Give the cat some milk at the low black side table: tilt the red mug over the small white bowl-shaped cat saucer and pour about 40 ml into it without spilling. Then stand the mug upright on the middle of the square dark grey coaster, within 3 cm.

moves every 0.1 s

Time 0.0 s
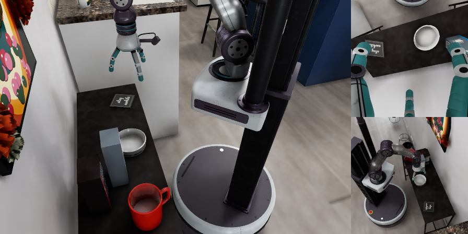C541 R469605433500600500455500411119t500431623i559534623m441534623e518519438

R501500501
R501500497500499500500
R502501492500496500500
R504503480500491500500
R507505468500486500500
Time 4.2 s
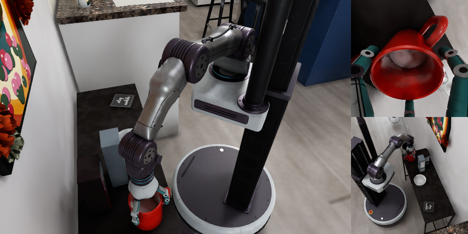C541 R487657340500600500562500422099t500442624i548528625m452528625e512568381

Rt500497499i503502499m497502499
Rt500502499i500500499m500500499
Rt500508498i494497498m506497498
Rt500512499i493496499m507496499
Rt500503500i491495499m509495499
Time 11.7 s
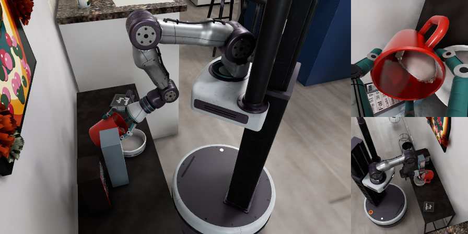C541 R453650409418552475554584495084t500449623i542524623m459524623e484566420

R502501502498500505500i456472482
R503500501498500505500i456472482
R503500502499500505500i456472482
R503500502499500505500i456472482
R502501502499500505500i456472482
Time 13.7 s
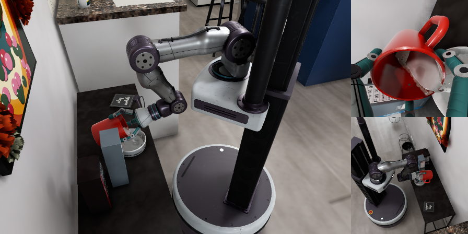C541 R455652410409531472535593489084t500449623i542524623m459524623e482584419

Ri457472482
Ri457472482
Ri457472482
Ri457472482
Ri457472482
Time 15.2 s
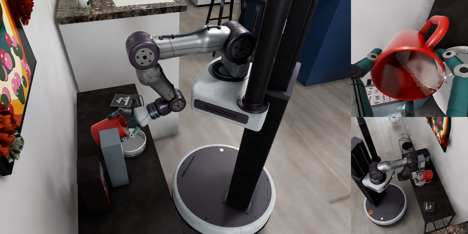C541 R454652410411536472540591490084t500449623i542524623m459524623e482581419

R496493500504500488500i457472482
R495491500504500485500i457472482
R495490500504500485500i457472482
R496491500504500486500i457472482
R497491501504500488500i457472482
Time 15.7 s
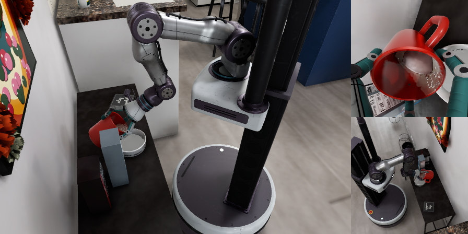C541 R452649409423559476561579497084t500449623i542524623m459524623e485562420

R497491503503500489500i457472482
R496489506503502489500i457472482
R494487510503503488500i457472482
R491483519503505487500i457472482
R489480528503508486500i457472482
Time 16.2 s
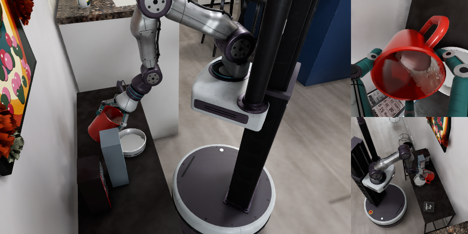C541 R449644414437576484577564498084t500449623i542524623m459524623e491546425

R489480536503510485500i457472482
R490483540503510485500i457472482
R493488543502511485500i457472482
R495492545501511485500i457472482
R496496547501512485500i457472482
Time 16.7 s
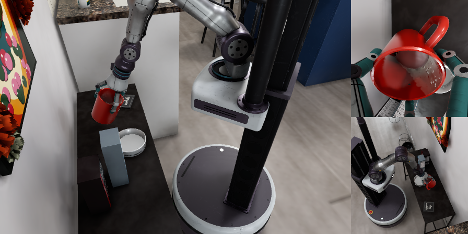C541 R445638433458591497590541485084t500449623i542524623m459524623e496537436

R497499548500512485500i457472482
R499501549499512485500i457472482
R500502550499512485500i457472482
R500503550498512486500i457471482
R500504551497512486500i457471482
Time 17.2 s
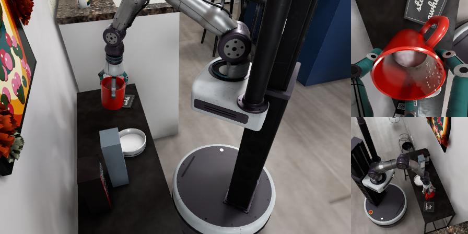C541 R443640456484599503592516465084t500449623i542524623m459524623e492542449

R500505552497512487500i457471482
R500507553496512487500i457471482
R501512546497511491500i457471482
R501518535498508496500i457471482
R501519520500505500500i457471482
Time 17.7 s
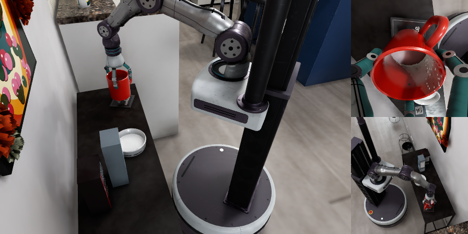C541 R443647478500600500586500449084t500449623i542524623m459524623e488556463

R501515509500502501500i457471482
R501508502i457471482
Ri457471482
R501499500i457471482
Ri457471482
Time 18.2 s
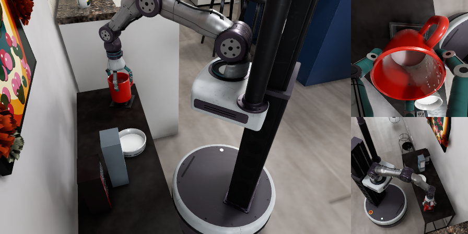C541 R443650479500600500585500448084t500449623i542524623m459524623e487560465

Ri457471482
R501498500500500500500i457471482
Ri457471482
R501500499i457471482
R501502499i457471482
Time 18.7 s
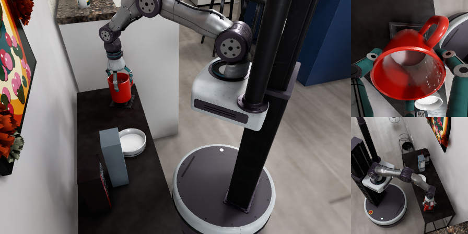C541 R443651479500600500585500448084t500449623i542524623m459524623e487560465

R502506499i457471482
R502509499i457471482
R502510500i457471482
R501507500i458471482
Ri458471482
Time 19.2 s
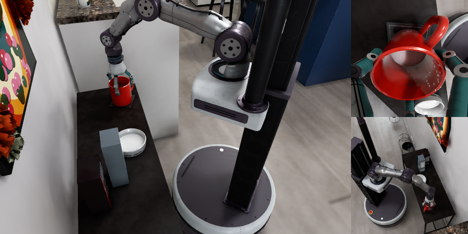C541 R443655479500600500585500448084t500449623i542524623m459524623e486563465

R501500500i458471482
Ri458471482
Ri458471482
Ri458471482m543474482
Ri458471482m543474482
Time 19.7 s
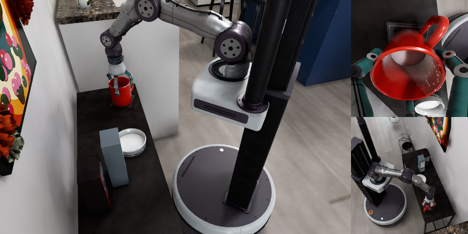C541 R443655479500600500585500448084t500449623i542524623m459524623e486564465

R501499500t500534495i460474486m540476486
Rt500516500i481487498m520488498
Rt500499500i501500500m499500500
Rt500498500i502501500m498501500
Rt500496500i504502500m496502500
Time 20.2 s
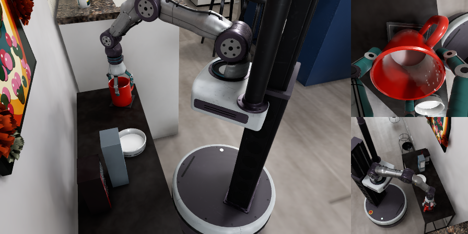C541 R443655479500600500585500448090t500446623i544525623m457525623e486564465

Rt500493500i508504500m492505500
hold
Rt500498500i504502500m496502500
hold
hold
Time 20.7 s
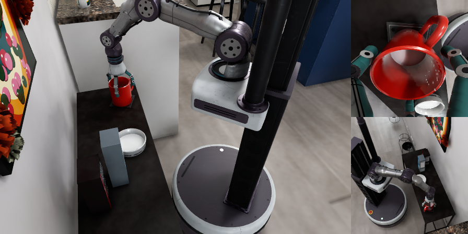C541 R443655479500600500585500448103t500441623i550529623m450529624e486564465

Rt500500501i501501500m499501500
R501497500t500492501i509505500m491505500
R501493500t500491501
R501485501t500492499
R501476501t500497499
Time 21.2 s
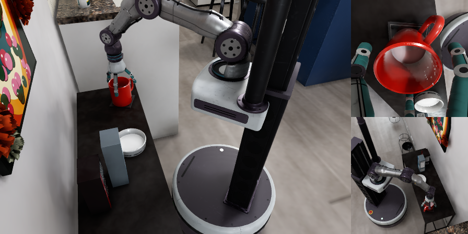C541 R443652479500600500585500448119t500432623i559534623m441534623e486562464

R503467500
R506461498
R509462497
R511467496
R510476497
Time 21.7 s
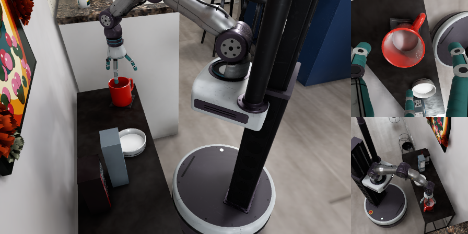C541 R446635477499600500585501448119t500431623i559534623m441534623e492548463

R507484498
R504492499
R502496500
hold
hold
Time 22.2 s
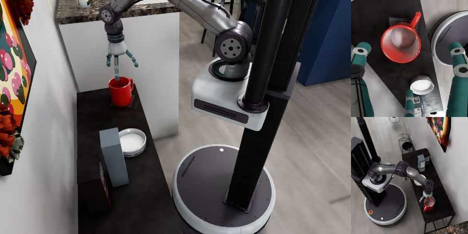C541 R447632477500600500585500448119t500431623i559534623m441534623e493545462

hold
hold
hold
R502500500
hold
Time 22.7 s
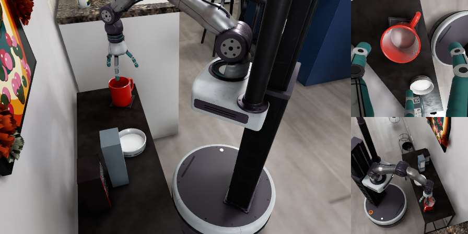C541 R448632477500600500585500448119t500431623i559534623m441534623e493545462

hold
hold
hold
hold
hold
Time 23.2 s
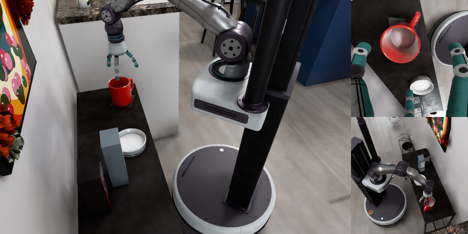C541 R448632477500600500585500448119t500431623i559534623m441534623e494545462

hold
hold
hold
hold
hold
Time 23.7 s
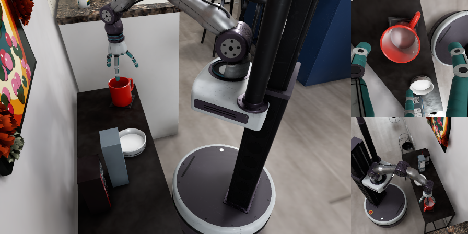C541 R448632477500600500585500448119t500431623i559534623m441534623e493545462

hold
hold
hold
hold
hold
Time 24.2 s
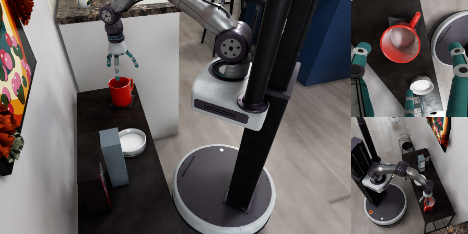C541 R448632477500600500585500448119t500431623i559534623m441534623e494545462

done
